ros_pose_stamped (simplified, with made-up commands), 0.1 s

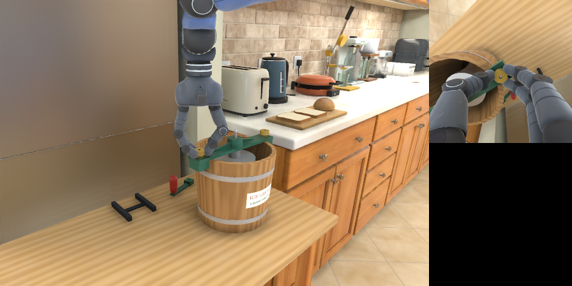R 587 -621 240, -1 0 -100, 90 44 -1, 13, tips 0 -22 176, 15 14 178, -15 15 178. Base. Camera 290 38 513, 34 -88 -34, -93 -37 2
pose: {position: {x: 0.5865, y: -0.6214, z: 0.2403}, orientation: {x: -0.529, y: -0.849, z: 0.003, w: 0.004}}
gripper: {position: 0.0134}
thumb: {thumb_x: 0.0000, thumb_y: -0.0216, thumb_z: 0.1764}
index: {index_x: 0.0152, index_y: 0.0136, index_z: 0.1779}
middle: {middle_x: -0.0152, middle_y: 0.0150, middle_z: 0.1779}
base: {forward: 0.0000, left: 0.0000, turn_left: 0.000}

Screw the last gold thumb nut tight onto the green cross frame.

pose: {position: {x: 0.5870, y: -0.6226, z: 0.2413}, orientation: {x: -0.627, y: -0.779, z: 0.001, w: 0.005}}
gripper: {position: 0.0001}
thumb: {thumb_x: 0.0000, thumb_y: 0.0026, thumb_z: 0.1658}
index: {index_x: 0.0152, index_y: -0.0044, index_z: 0.1700}
middle: {middle_x: -0.0152, middle_y: -0.0044, middle_z: 0.1694}
